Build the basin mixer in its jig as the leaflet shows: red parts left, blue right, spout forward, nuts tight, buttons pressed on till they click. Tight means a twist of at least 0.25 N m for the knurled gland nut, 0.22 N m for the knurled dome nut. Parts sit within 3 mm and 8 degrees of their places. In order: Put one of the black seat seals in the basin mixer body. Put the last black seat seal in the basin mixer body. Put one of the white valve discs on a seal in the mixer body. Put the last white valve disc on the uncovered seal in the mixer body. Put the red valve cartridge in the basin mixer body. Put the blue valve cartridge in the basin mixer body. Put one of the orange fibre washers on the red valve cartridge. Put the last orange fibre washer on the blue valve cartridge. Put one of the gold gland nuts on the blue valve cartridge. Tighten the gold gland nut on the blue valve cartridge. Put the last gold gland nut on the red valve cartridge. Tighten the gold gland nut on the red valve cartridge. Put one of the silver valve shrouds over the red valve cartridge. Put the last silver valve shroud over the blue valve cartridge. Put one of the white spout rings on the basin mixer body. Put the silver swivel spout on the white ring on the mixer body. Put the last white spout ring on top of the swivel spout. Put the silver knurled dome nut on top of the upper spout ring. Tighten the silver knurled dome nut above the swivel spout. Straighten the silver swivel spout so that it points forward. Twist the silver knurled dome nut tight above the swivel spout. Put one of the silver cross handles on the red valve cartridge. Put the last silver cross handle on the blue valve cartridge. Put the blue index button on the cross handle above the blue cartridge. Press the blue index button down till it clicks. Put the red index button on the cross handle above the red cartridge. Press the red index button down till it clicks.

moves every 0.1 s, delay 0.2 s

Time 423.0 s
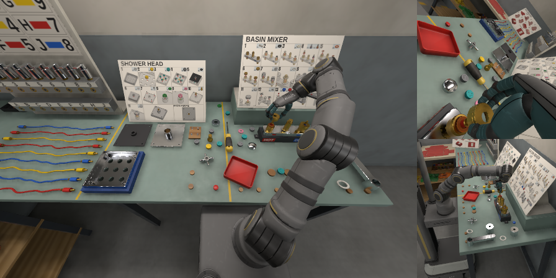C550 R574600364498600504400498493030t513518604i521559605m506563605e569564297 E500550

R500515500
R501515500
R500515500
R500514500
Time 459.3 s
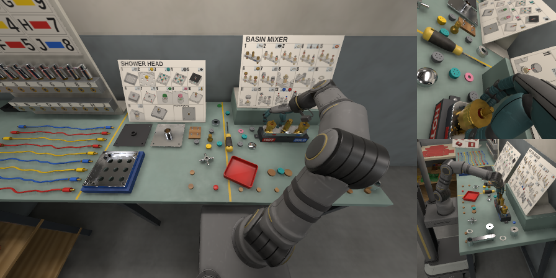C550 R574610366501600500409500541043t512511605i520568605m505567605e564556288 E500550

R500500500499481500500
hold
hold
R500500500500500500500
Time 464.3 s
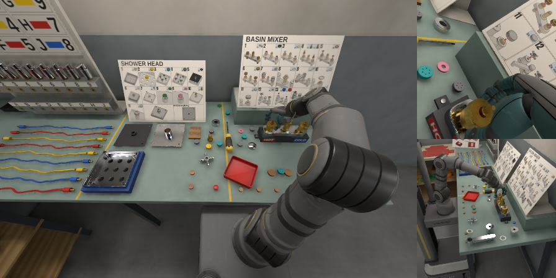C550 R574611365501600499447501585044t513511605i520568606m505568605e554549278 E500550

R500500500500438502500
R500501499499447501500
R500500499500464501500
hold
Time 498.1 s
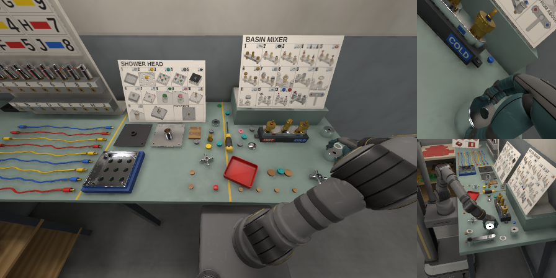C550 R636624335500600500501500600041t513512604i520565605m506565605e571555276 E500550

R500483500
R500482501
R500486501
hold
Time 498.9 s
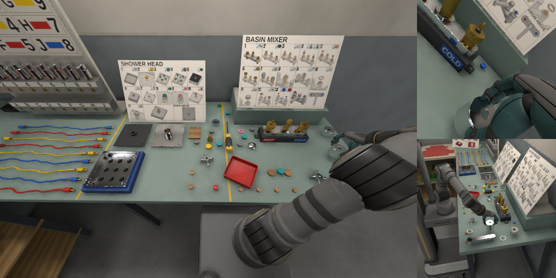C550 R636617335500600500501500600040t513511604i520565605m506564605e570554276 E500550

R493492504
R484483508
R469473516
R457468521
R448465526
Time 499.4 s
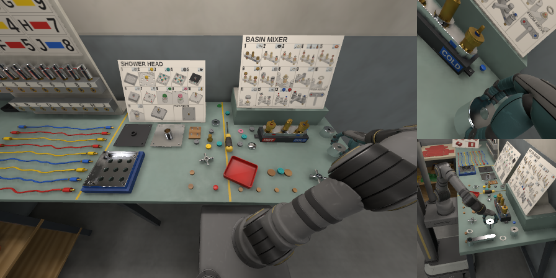C550 R633613337500600500501500600040t513511604i520564605m506564605e566553275 E500550

R444466528
R442467529
R441469529
R441471530
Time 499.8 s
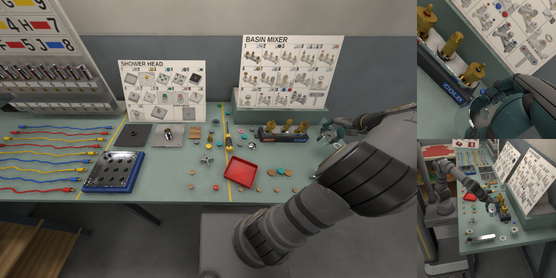C550 R617602345500600500501500600040t513511604i520564605m506564605e555548272 E500550

R440473530
R440475531
R439478530
R443484528
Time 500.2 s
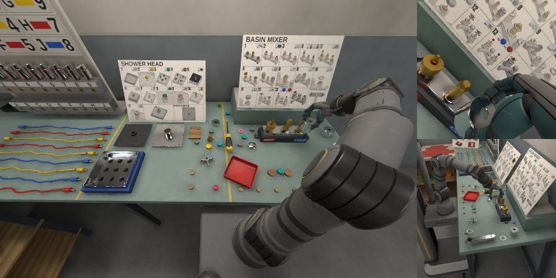C550 R597593354500600500501500600040t513511604i520564605m506564605e548547269 E500550

R449491525
R462500519
R475507513
R488508507
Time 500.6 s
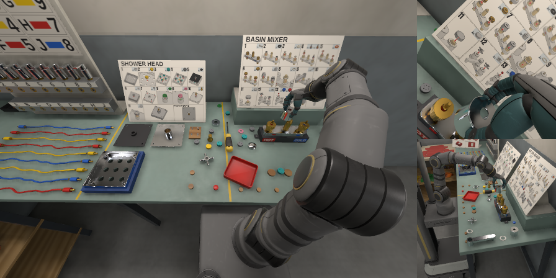C550 R578588363500600500501500600040t513511604i520564605m506564605e545546268 E500550

hold
hold
hold
hold
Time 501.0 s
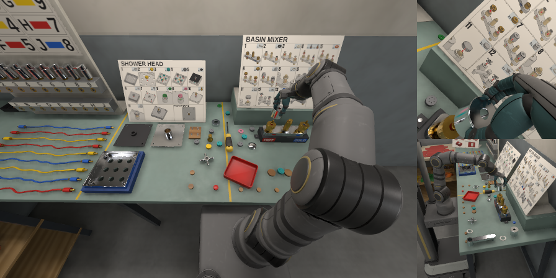C550 R574590366500600500501500600040t513511604i520564605m506564605e545546268 E500550

hold
hold
hold
R501500500
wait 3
R500510500
R500520501
R500528501
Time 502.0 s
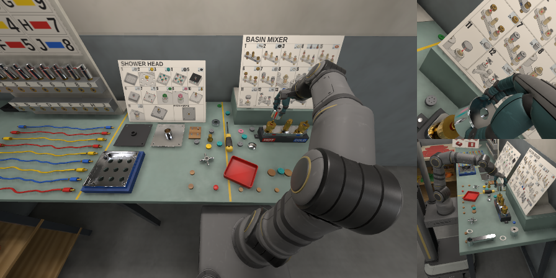C550 R574591366500600500501500600040t513511604i520564605m506564605e545546268 E500550

R500528501
R500527500
R500526500
R500526500
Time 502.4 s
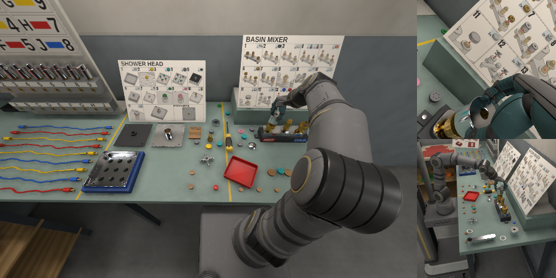C550 R574600366500600500501500600040t513511604i520564605m506564605e545546268 E500550

R500525500
R500521500
R500515500
R500509500
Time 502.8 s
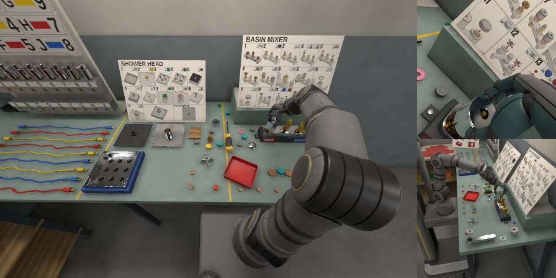C550 R574609366500600500501500600040t513511604i520564605m506564605e545547269 E500550

hold
hold
hold
Rt501511498i499495499m499495499
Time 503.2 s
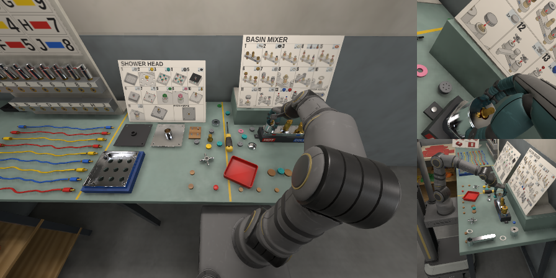C550 R574611366500600500501500600040t513511604i520564605m506564605e546547270 E500550

Rt500504500i500498500m500498500
Rt500499500i500501500m500501500
Rt500499500i500501500
Rt500499500i500502500m500502500
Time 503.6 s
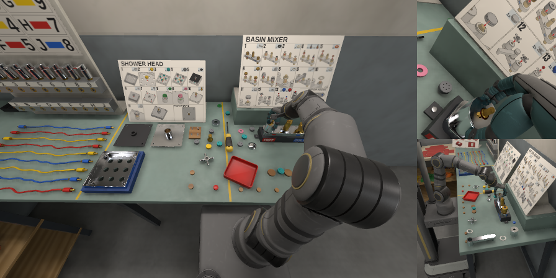C550 R574611366500600500501500600043t513510604i520566605m506565605e546547270 E500550

Rt500498500i500502500m500503500
Rt500495500i500506500m500507500
hold
Rt500498500
hold
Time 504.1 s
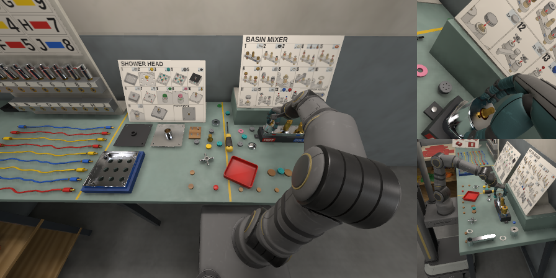C550 R574611366500600500501500600053t513506604i520571605m506571605e546547270 E500550

R501499501
R501494501
R501487501
R500477500
R500470500
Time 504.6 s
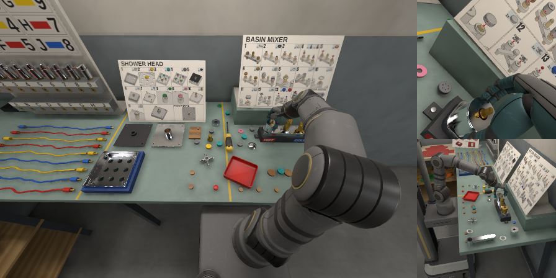C550 R574608366500600500501500600054t513505604i520572605m506573605e545547269 E500550

R500466500
R500467500
R500477500
R500488500
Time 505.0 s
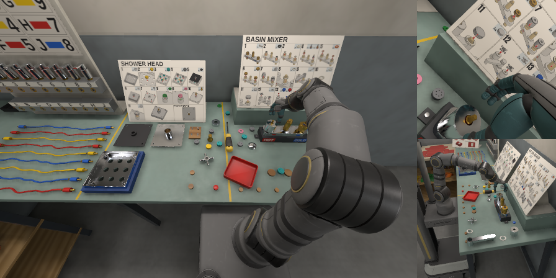C550 R574599366500600500501500600054t513505604i520572605m506573605e545546268 E500550

hold
hold
hold
R506494501t500499500i500502500m500502500
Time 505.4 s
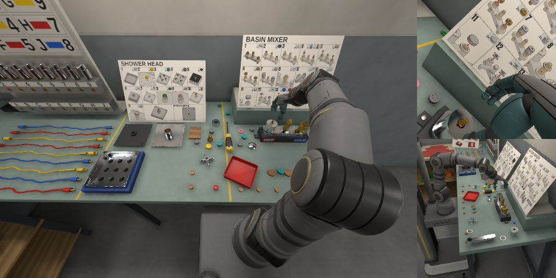C550 R574596366500600500501500600054t513505604i520572605m506573605e544546268 E500550

R514488502500502500500
R530487502500505500500t500499500i500502500
R545491502500507500500t500499500
R557498503500509500500
R564504503500510500500
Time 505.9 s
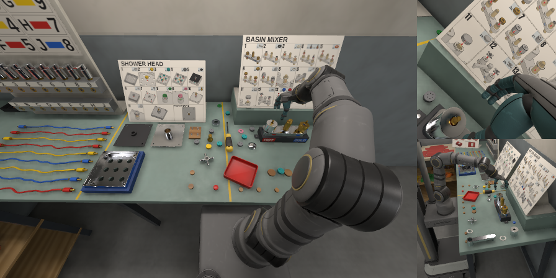C550 R579592366500600500504500600057t513505604i520574605m506574605e547547271 E500550

R567508503500511500500
R568512503500511500500
R567514503500511500500
R566517503500511499500e534517520
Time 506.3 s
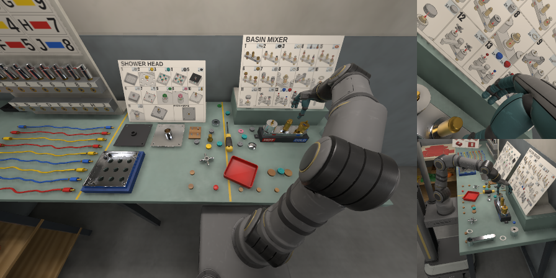C550 R600593367499600500515500599058t513504604i520574605m506574605e555550278 E500550

R565519502500511499500
R565521502500511499500
R564523502501511500500
R563525503501511499500
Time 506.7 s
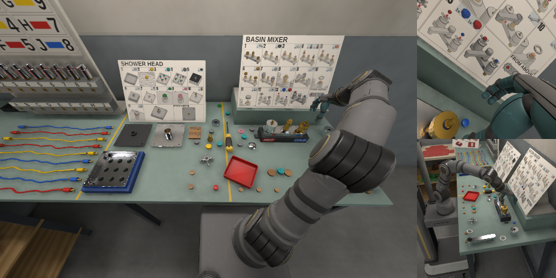C550 R625600368499600499529501596058t513504604i520574605m506574605e567556285 E500550

R557528503501510499500
R550529503500508499500
R537528502500506499500
R523524502
